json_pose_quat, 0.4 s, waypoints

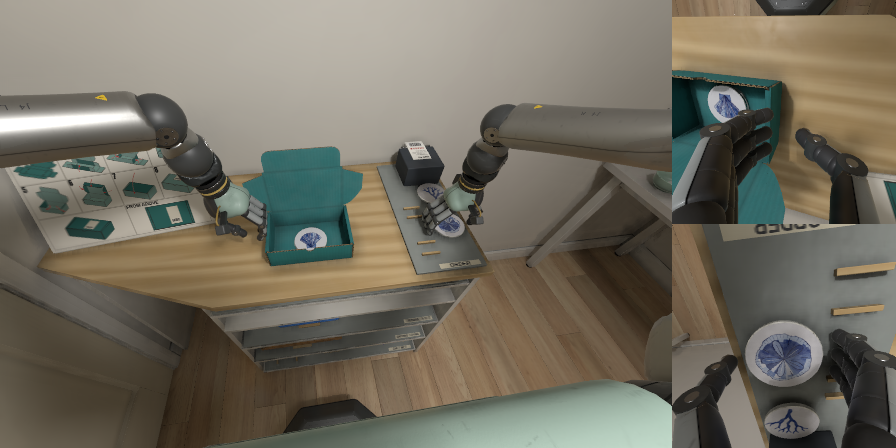R 570 -398 30, 5 0 -100, 3 100 0, 109, tips 0 -64 144, 23 61 147, 0 63 147, -23 62 146. L 561 136 103, 3 -22 -98, 2 98 -21, 26, tips 0 23 145, 23 -21 147, 0 -21 147, -23 -21 147. Base. Head -8 50. Camera 132 -12 609, 63 -9 -77, -14 -99 0
{"right": {"position": [0.570, -0.398, 0.030], "rotation": [0.023, 0.013, 1.000, 0.001], "gripper": 0.109, "thumb": [0.000, -0.064, 0.144], "index": [0.023, 0.061, 0.147], "middle": [0.000, 0.063, 0.147], "ring": [-0.023, 0.062, 0.146]}, "left": {"position": [0.561, 0.136, 0.103], "rotation": [0.018, 0.010, 0.994, -0.108], "gripper": 0.026, "thumb": [0.000, 0.023, 0.145], "index": [0.023, -0.021, 0.147], "middle": [0.000, -0.021, 0.147], "ring": [-0.023, -0.021, 0.147]}, "base": [0.000, 0.000, 0.000], "head": [-0.141, 0.871]}

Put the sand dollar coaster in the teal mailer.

{"right": {"position": [0.570, -0.397, 0.027], "rotation": [0.029, 0.013, 0.999, 0.007], "thumb": [0.000, -0.065, 0.145], "middle": [0.000, 0.062, 0.147], "ring": [-0.023, 0.062, 0.147]}, "left": {"thumb": [0.000, 0.022, 0.145]}, "head": [-0.140, 0.871]}
